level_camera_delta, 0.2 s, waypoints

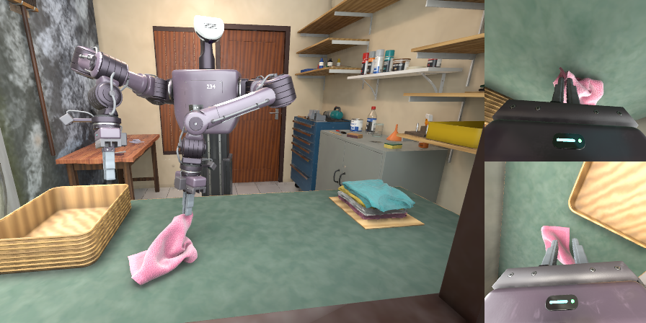R -354 212 626, 4 97 -24, -59 22 78, 28. L -175 365 722, -12 99 -12, 70 0 -72, 5. Base. Camera 453, 0 27 96, 100 0 0

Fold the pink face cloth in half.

R500500500500500500500 L508500510500503500502 B500500500
